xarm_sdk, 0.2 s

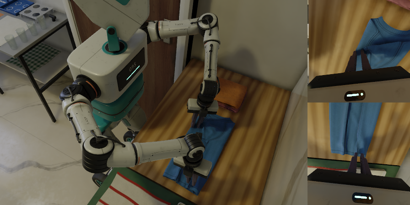R 537 -204 58, 10 1 -100, 100 1 10, 12. L 435 77 26, -9 -5 -100, 87 48 -10, 16. Base. Camera 606 -618 1013, -32 56 -77, 87 50 -1
right.set_servo_cartesian([537.3, -203.6, 58.3, 174.4, -0.3, 90.7])
right.set_gripper_position(80)
left.set_servo_cartesian([435.4, 77.3, 25.5, -174.4, -0.1, 118.8])
left.set_gripper_position(109)
base.move(0.0, 0.0, 0.0)

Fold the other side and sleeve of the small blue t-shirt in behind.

right.set_servo_cartesian([540.5, -204.4, 58.4, 176.7, -0.3, 90.7])
left.set_servo_cartesian([432.1, 75.4, 25.5, -173.4, -0.1, 118.8])
base.move(0.1, 0.0, 0.0)
